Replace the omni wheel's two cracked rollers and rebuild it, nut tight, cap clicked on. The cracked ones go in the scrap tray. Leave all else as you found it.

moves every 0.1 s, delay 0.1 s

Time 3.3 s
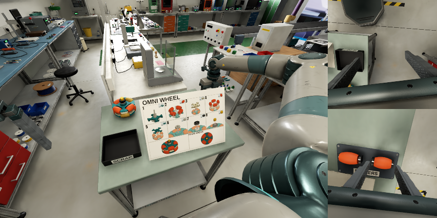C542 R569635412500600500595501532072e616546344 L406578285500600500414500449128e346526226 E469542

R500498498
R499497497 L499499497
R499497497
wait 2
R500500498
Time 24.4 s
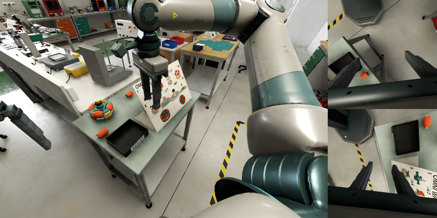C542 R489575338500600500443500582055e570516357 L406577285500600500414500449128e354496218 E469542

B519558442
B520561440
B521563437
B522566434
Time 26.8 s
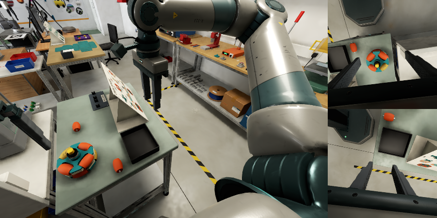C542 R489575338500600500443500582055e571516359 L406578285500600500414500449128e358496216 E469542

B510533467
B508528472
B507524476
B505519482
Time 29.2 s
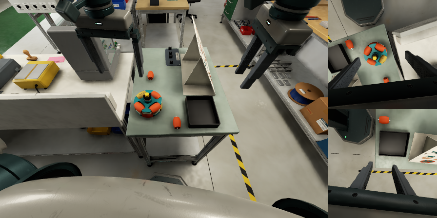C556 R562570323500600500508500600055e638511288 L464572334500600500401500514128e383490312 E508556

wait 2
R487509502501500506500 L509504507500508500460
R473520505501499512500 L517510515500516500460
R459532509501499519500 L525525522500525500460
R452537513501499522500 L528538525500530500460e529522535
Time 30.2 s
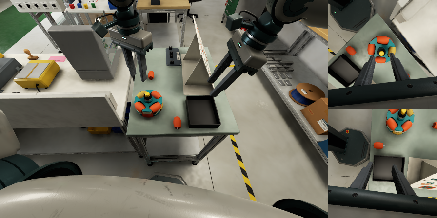C556 R540586328468595501506501600055e639528293 L475589345499600499418500557042e395500326 E508556

R447537515502500526500e498554509 L507547506501522499500
R448537516502499526500 L503537502501513499500
R448536517502499526500 L501521500
R450536519502500525500 L500509499501502500500
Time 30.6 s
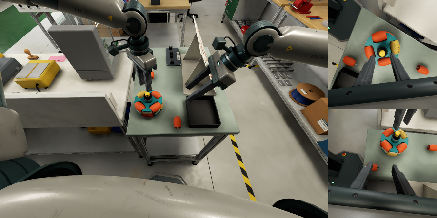C556 R520601334438578502504501600055e638551297 L479608348500600499439500579042e400512334 E508556

R451535521502500525500
R454534524502500524500
R463529525502500519500
R473522524502501513500
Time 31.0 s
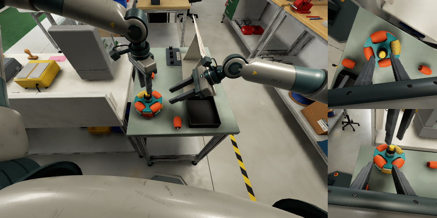C556 R503614342418557502503501600055e631574300 L479609348500600500439500579042e400512335 E508556

R484513516
hold
hold
hold
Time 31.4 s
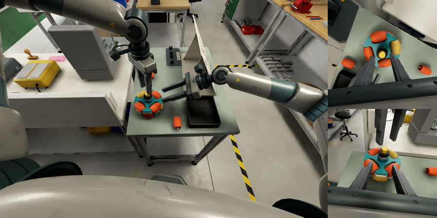C556 R498619347414550503504500600055e628580300 L479609348500600500439500579042e401512334 E508556

R500499499500500500500
hold
hold
hold
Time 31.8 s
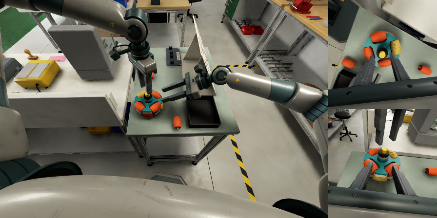C556 R498619347414550503504500600055e628580301 L479609348500600500439500579042e400512334 E508556

hold
L501499498
R499499499
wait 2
L500499499
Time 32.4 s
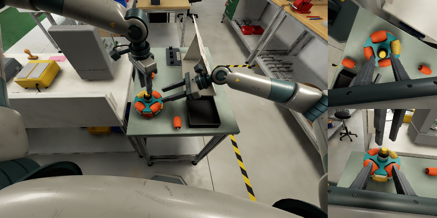C556 R497619347414550503504500600055e628580301 L479609348500600500439500579042e401512335 E508556

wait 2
R486501499e490500509 L500511499
R473504500e480501516 L499522499
R461508500e471503522 L499527499
R459511501e469506521 L498523499
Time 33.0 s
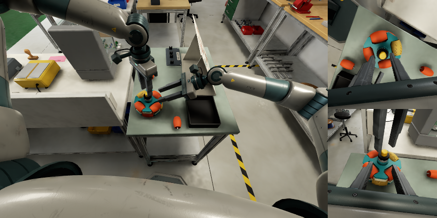C556 R492620348414550503504500600055e625580303 L479614348500600500439500579042e401514336 E508556

R463513500e471508518 L499513499
R471514499e476509513 L500505498500500500460
R483513499e485509506 L501500498500500500460
R492511498e491509502 L501499498500500500466
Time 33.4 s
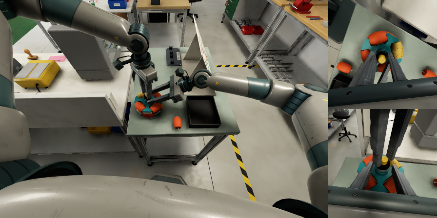C556 R480624348414550503503500600055e615582309 L479619348500600500439500579022e402517337 E508556

R499507499e497506499
Re499504499
hold
hold
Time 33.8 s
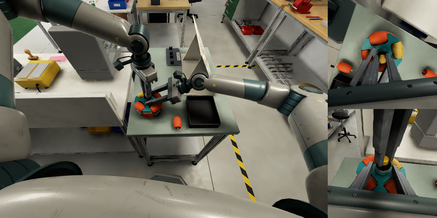C556 R478626348413549503504500600055e613584310 L479619348500600500439500579021e402518337 E508556

hold
hold
R500504498500500499500 L500494499
L500489499
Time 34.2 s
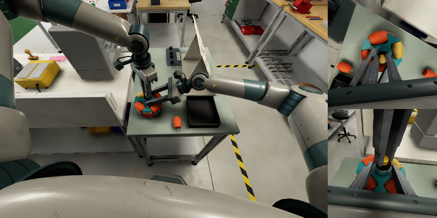C556 R478626348413549503504500600055e613584310 L479619348500600500439500579021e402517337 E508556

L501484499
R501504498 L500485499
hold
L500495500
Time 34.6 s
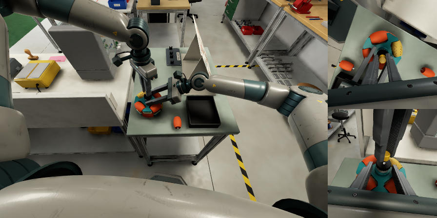C556 R478626348413549503504500600055e613584310 L479614348500600500439500579021e401515336 E508556

hold
hold
hold
R511498498 L495498513500498500500
R521493497 L490497528500495500500
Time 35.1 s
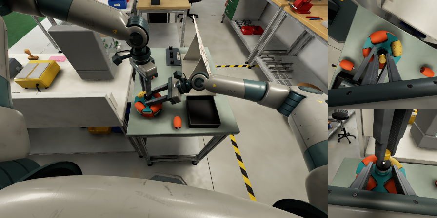C556 R478626348413549503504500600055e613584310 L479614348500600500439500579021e401515336 E508556

R532492498500500498500 L484501545500492500500e493509500
R537494497500500496514 L482508553501491500500e495513502
R540503496499500492500 L481516557501490500500e501518506
R540512497499500489500 L480522557501490500500e504522508
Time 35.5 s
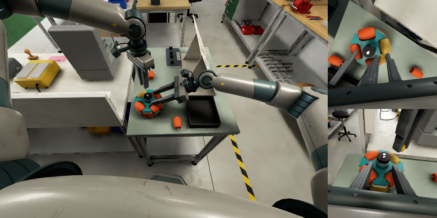C556 R488624348414551504504500600057e621582306 L475614361500600499433501574021e399517336 E508556

R535522497499499488500 L480527556501490500500e507525510
R528528498500499489500 L481532553501490500500e510528511
R516529498500500493500 L483539549502490500500e515531513
R507526498500500496500 L485544543502490500500
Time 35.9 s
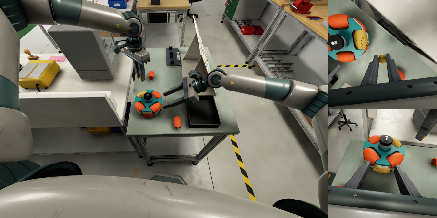C556 R501632347422563503504500600069e626578303 L467625384500600499424501564021e402528339 E508556

R502517499 L489545532502492500500
L493542521501494500500
L497533510
L499523503
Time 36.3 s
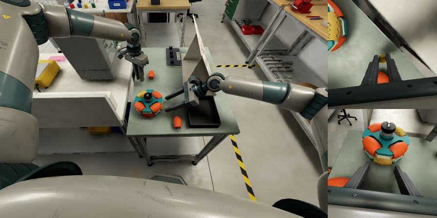C556 R502638347423564503504500600069e626579302 L463639394500600499418501557021e405537342 E508556

L500512500
hold
L500501499501500500500
hold
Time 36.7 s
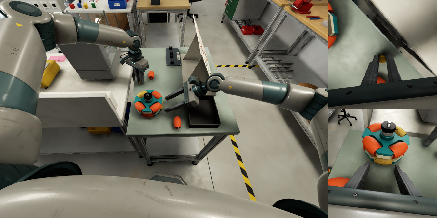C556 R502638347423564503504500600069e626579302 L463645395500600500418500557021e406541343 E508556

hold
L500499499500500500521
hold
hold
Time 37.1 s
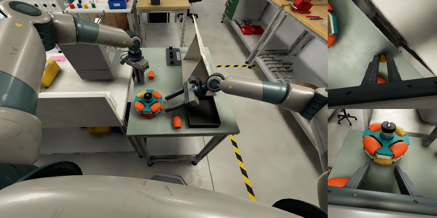C556 R502638347423564503504500600069e626579303 L463645395500600500418500557040e406541343 E508556

hold
L501496498
R500499498 L501484497500503500500
L502470494500507500514
L505457485500512500500e494474495
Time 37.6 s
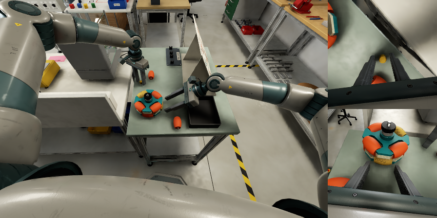C556 R502638347423564503504500600069e626579302 L463644395500600500418500557042e406540342 E508556

L507452474500516500500
L511453464500518500500
L514458457500519500500
L516465451499519501500
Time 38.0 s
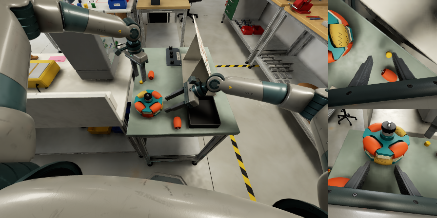C556 R502638347423564503504500600069e626580302 L466628388501600501429500570056e401530340 E508556

L518470448499519501500e496478493
L518475445499519500500e499480494
L519479443499518500500
L519485442499518500500
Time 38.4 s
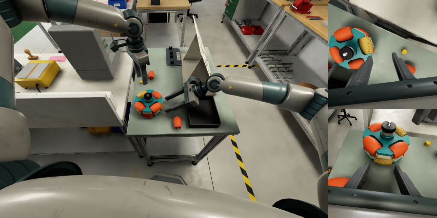C556 R502638347423564503504500600069e626580302 L472616368500600501450499586056e398519336 E508556

L518491444499517500500
L515500455499512500500
L511507468
L506508482
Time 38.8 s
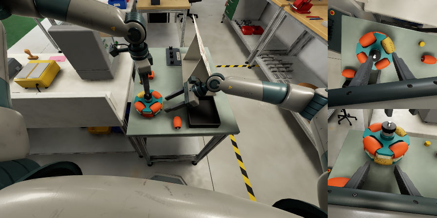C556 R502638347423564503504500600069e626580303 L478614351500600501466499594056e400517336 E508556

hold
hold
hold
R494504499500501500500 L500507499e503502502
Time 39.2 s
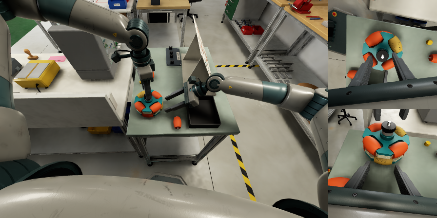C556 R502638347423564503504500600069e626580303 L479615348500600500467500594056e400518336 E508556

R490510499 L500515499
R485512499500501500500 L500519499
R485508499 L500517499
R489503499 L500510499
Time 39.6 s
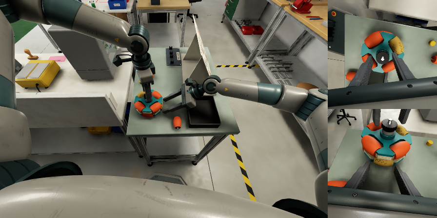C556 R498641347423564503505500600069e624581304 L479620348500600500467500594056e401519337 E508556

hold
hold
hold
hold
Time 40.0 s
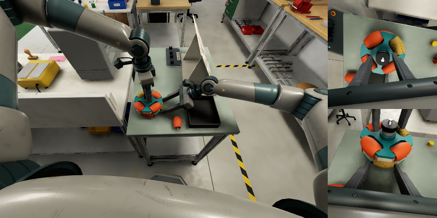C556 R497642347423564504505500600069e622582305 L479622348500600500467500594056e402521338 E508556

R499499500500500500460 L499500499500500500460
R499499500500500500460 L499500499500500500460
R499499499500500500460 L499499499500500500460
R499499499500500500490 L500499499500500500490
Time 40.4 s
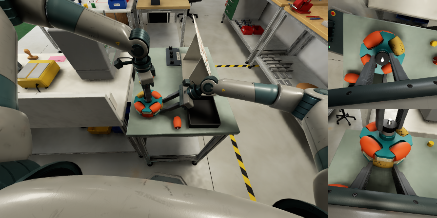C556 R497642347424564504505500600055e622582305 L479622348500600500467500594038e402521338 E508556

R499499499500500500490 L500499499500500500490
R499499499500500500490 L500499499500500500490
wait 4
L500499499500478500500
L500499499500455500500e502496500
L500499499500438500500
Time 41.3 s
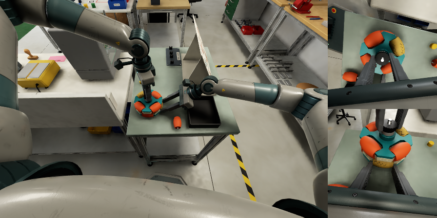C556 R497642347424564503505500600055e622582305 L479622348500600500446500584038e402521338 E508556

L500499499500434500500
L500499499500433500500e504497501
L500499499500433500500e504494500
L500499499500434500500
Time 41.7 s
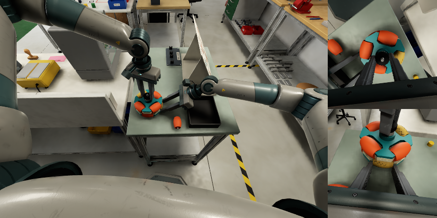C556 R497642347424565503505500600055e622582305 L479622348500600500404500529038e402520338 E508556

L500499499500434500500e504494500
L500499499500434500500
L500499499500433500500e505493500
L500499499500433500500
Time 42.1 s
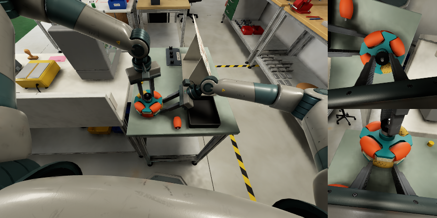C556 R497642347424565503505500600055e622582305 L479622348500600500419500442038e404516337 E508556

L500499499500433500500
L500499499500434500500e506494500
L500499499500434500500
L500499499500434500500e506490499
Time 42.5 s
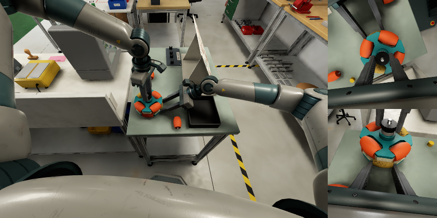C556 R497642347424564503505500600055e622582305 L479622348500600500476500403038e405515337 E508556

L500499499500433500500
L500499499500433500500
L500499499500433500500e508494500
L500499499500434500500
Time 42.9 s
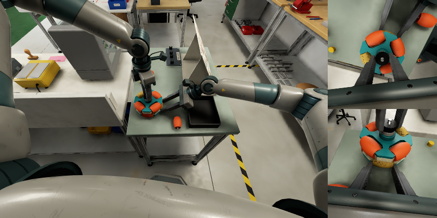C556 R497642347424564503505500600055e622582305 L479622348500600500555500416038e407511337 E508556

L500499499500434500500
L500499499500434500500e509491499
L500499499500433500500
L500499499500433500500
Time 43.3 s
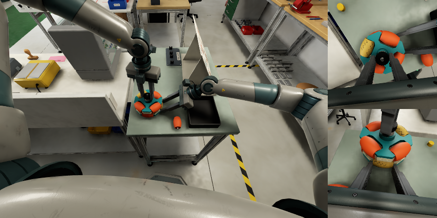C556 R497642347424564503505500600055e622582305 L479622348500600500600500492038e410507336 E508556

L500499499500433500500e511488498
L500499499500434500500
L500499499500434500500
L500499499500434501500
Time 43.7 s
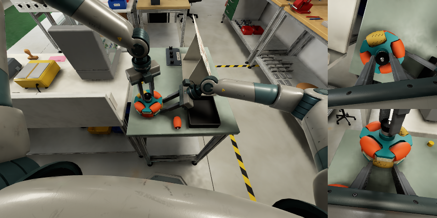C556 R497642347424564503505500600055e622582305 L479622348500600500580500559038e412503335 E508556

L500499499500437501500
L500499499500456500500
L500499499500478500500
hold
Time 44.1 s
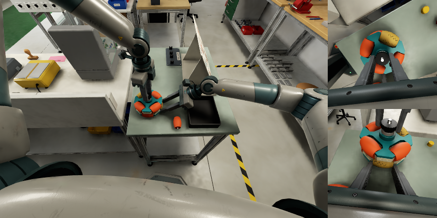C556 R497642347424564503505500600055e622582305 L479622348500600500525500597038e416499334 E508556

hold
hold
L500500498500522500512e482525507
L500499499500545500500e467547511
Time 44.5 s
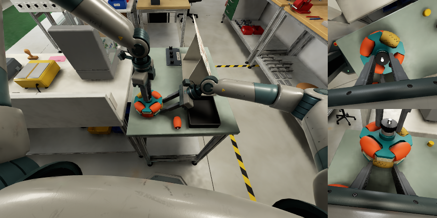C556 R497642347424564503505500600055e621582305 L479622348500600500530500596043e414501334 E508556

L499499499500562500500
L498500500500566500500
L499500499500567500500
L500500499500567500500
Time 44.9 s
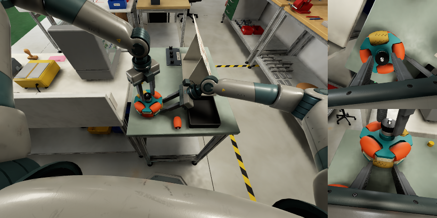C556 R497642347424564503505500600055e622582305 L479622348500600500583500556050e407511337 E508556

L500499499500567500500
L500499499500567500500e497509502
L500499499500567500500
L500499499500567500500e497508502
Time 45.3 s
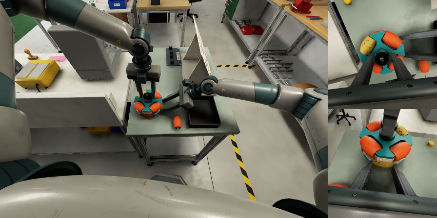C556 R497641347424564503505500600055e622582305 L479622348499600500595500468050e404516337 E508556

L499499499500567500500
L499499499500567499500e497507501
L500499499500567499500
L500499499500567500500
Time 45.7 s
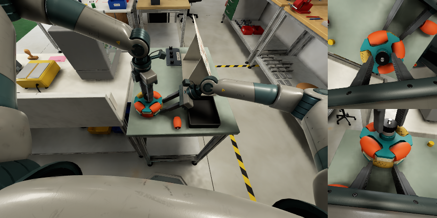C556 R497642347424564503505500600055e622582305 L479622348500600500550500413050e403518338 E508556

L500500498500567500500e499506501
L500500498500567500500
L500499499500567500500
L500499499500567500500e499508502
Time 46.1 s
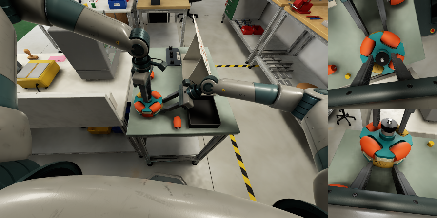C556 R497641347424564503505500600055e622582305 L479622348500600500470500405050e402520338 E508556

L500499499500567500500
L500499499500567500500e499505501
L500500499500567500500
L500499499500567500500e500505501
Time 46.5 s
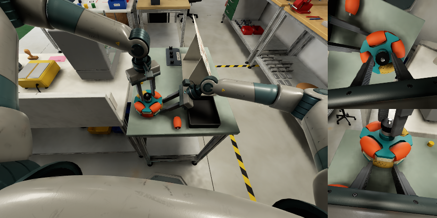C556 R497642347424564503505500600055e622582305 L479622348500600500410500457050e401522338 E508556

L500499499500567500500
L499499499500567500500e500504501
L499500499500567500500
L500499499501567500500
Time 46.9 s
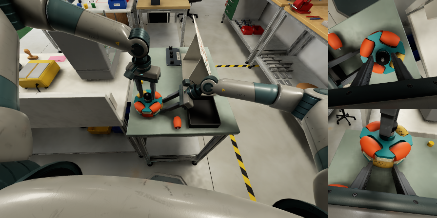C556 R497641347424564503505500600055e622582305 L479622348500600500407500537050e400524338 E508556

L500499499501567500500e499505501
L500499499500564500500
L500499499500545500500
L500499499500519500476
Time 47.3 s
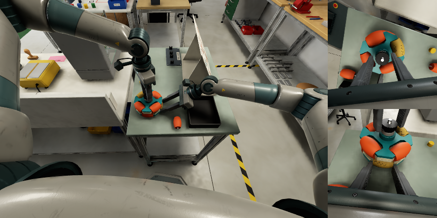C556 R497642347424564503505500600055e622582305 L479622348500600500467501594050e400526338 E508556

L500499499500484500500e503499501
L500499498500456500500
L500499498500439500500e503494500
L500499498500434500500
